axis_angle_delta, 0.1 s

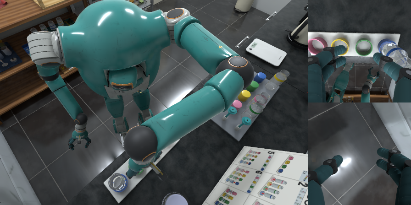R 149 -386 465, 35 -37 -86, -15 -93 34, 61, tips 0 -39 145, 12 39 146, -12 39 146. L 476 -32 966, 0 1 -100, 40 -91 -1, 49, tips 0 33 146, 12 -33 147, -12 -33 147. Base. Camera 576 -50 1536, -48 19 -86, 33 94 3

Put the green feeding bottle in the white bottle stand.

right position: 0.0 0.0 0.0; gripper: 6.1; thumb: 0.0 0.0 0.0; index: 0.0 0.0 0.0; middle: 0.0 0.0 0.0
left position: -0.8 6.6 0.0; rotation: 0.21 0.98 -0.02 0.5; gripper: 4.9; thumb: 0.0 0.0 0.0; index: 0.0 0.0 0.0; middle: 0.0 0.0 0.0
base: 0.0 0.0 0.0
